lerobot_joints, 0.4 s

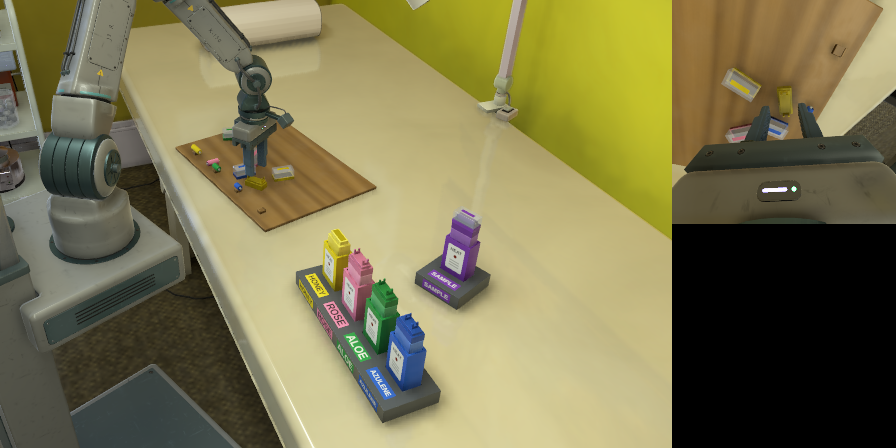R joints -38 33 -41 122 37 37 44, 477 26 62, 0 0 -100, -96 -29 0, 40. Torso joints 513. Base. Camera -377 -1025 886, 59 55 -59, 70 -71 4
{"j1.pos": -37.6, "j2.pos": 33.3, "j3.pos": -41.2, "j4.pos": 122.3, "j5.pos": 36.7, "j6.pos": 37.1, "j7.pos": 43.9, "grip.pos": 36, "t1.pos": 513.4, "forward.pos": 0.0, "left.pos": 0.0, "turn_left.pos": 0.0}

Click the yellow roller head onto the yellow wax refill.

{"j1.pos": -33.4, "j2.pos": 37.0, "j3.pos": -36.2, "j4.pos": 123.1, "j5.pos": 41.3, "j6.pos": 32.4, "j7.pos": 39.9, "grip.pos": 33, "t1.pos": 513.5, "forward.pos": 0.0, "left.pos": 0.0, "turn_left.pos": 0.0}
